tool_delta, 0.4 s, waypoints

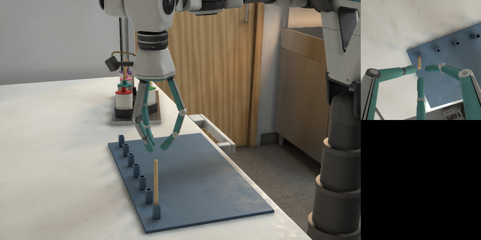R -50 383 908, 1 100 1, 55 -1 84, 20, tips 0 -16 200, 14 8 200, -14 8 200. Base. Camera 1425, 0 34 94, 100 0 0

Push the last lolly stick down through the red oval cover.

R498497547501500500499t500500500i500500500m500500500
